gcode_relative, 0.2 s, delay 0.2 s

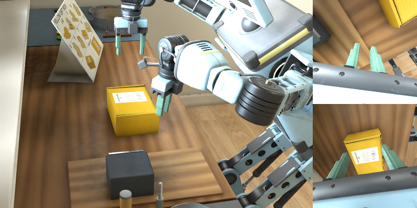R 538 -145 212, 4 7 -100, -100 -5 -5, 74. L 491 189 152, 11 -7 -99, -69 -73 -2, 24. Base. Camera 768 1348 823, -19 -86 -48, -98 20 2

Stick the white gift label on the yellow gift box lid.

M2
